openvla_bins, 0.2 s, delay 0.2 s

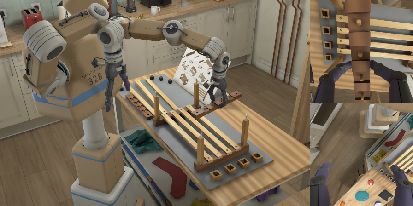R -130 -21 1248, 5 85 53, 39 -50 77, 126, tips 0 -74 146, 0 74 147. L 297 1 1667, 5 84 53, -59 -41 70, 31, tips 0 23 145, 0 -24 146. Base. Camera 1161, -5 -85 -53

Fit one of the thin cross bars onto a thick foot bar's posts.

127 128 128 128 128 128 255 128 128 128 128 128 128 128 128 128 128 128 128 33 128 128 128 128 128 128 137 121 118
